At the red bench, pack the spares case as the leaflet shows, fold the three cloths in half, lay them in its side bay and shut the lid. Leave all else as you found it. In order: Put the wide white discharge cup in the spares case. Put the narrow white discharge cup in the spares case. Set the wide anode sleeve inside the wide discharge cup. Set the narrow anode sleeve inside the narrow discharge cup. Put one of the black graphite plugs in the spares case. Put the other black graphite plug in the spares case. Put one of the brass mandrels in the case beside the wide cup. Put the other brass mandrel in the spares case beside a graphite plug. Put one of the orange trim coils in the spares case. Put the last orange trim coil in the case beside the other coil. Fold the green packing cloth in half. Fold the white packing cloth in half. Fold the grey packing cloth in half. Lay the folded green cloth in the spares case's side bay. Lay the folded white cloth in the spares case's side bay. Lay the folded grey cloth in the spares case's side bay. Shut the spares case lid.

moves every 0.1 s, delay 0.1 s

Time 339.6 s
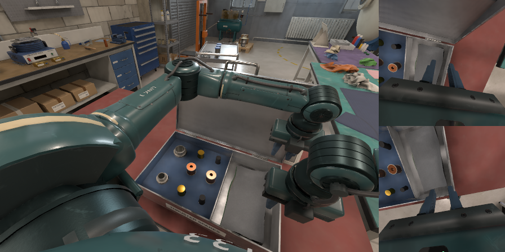C541 R553598288506599514590500457030e607520237 L573596330509598519590500457030e498539342 E543540

R500482500e500481500 L500482500e500481500
R500481500e500481500 L500481500e500481500
R499484500e500482501 L500484500e500482500
R500488500e500485502 L500488500e500485500
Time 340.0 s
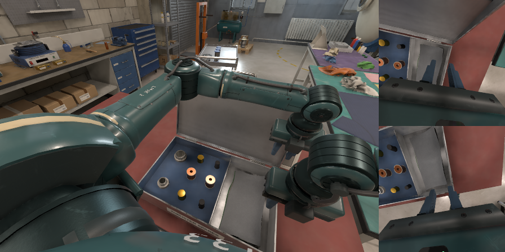C541 R553598288506599514590500457030e607520237 L573597330509598519590500457030e498540342 E543540

R500495500 Le500492500
L500499500
R500500500
hold
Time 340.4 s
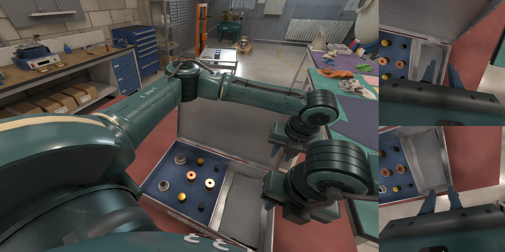C541 R553600288506599513590500457030e607522237 L573599330509598519590500457030e498542342 E543540

hold
hold
B494499505
B482495517
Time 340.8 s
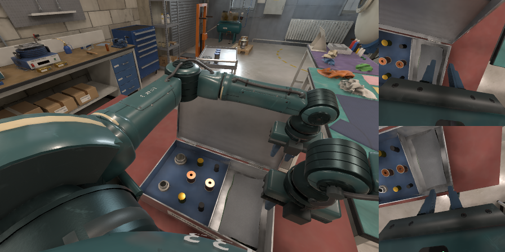C541 R553600288506599514590500457030e606522237 L573599330509598519590500457030e497542341 E543540

B467489532
L498497498 B455484544
B449482550
B449482549
